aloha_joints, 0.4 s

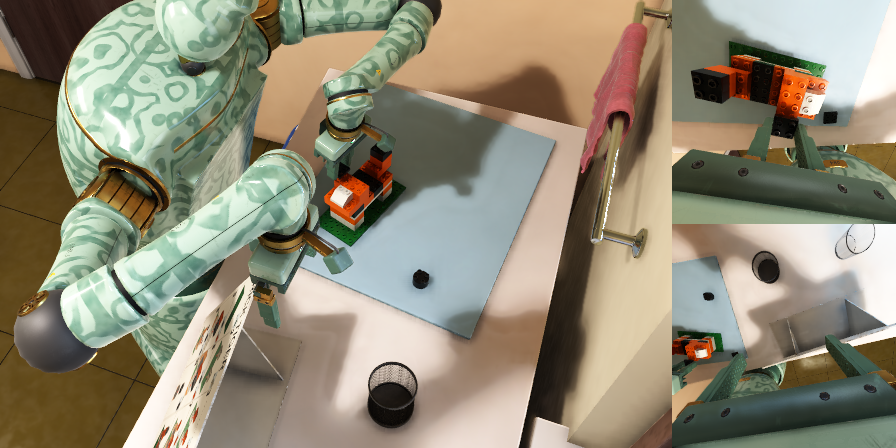R joints 159 55 -107 111 -101 129 -171, 442 -266 1051, 0 0 -100, 0 -100 0, 110. L joints 105 36 -86 137 136 -116 -56, 350 122 828, -12 4 -99, -29 -96 -1, 31. Torso joints 154. Base. Camera 701 -678 1868, -24 53 -82, 92 38 -2
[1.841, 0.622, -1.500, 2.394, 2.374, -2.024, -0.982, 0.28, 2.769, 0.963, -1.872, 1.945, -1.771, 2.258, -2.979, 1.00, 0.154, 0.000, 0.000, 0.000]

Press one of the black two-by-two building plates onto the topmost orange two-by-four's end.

[1.816, 0.615, -1.510, 2.391, 2.341, -2.021, -0.982, 0.00, 2.769, 0.963, -1.872, 1.945, -1.771, 2.258, -2.979, 1.00, 0.154, 0.000, 0.000, 0.000]
